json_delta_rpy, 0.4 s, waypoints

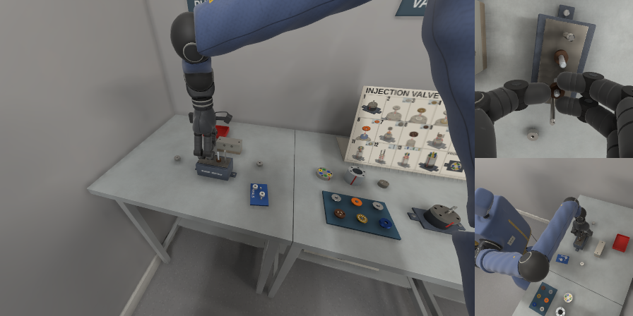R 620 130 90, 0 0 -100, -100 10 0, 5, tips 0 -15 158, 15 12 160, -15 13 160. Base. Head 3 40. Camera 141 2 478, 76 4 -65, 5 -100 0

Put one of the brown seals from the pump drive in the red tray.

{"arm": {"position": {"x": 2.0, "y": 0.2, "z": 41.2}, "rotation": {"roll": 0.0, "pitch": 0.1, "yaw": 0.5}, "grip": 0.01, "thumb": {"thumb_x": 0.0, "thumb_y": 1.6, "thumb_z": -1.0}, "index": {"index_x": 0.0, "index_y": -1.4, "index_z": -0.5}, "middle": {"middle_x": 0.0, "middle_y": -1.9, "middle_z": -0.7}}, "base": {"forward": -0.1, "left": 0.0, "turn_left": 0.0}, "head": {"pan": 0.1, "tilt": 0.0}}
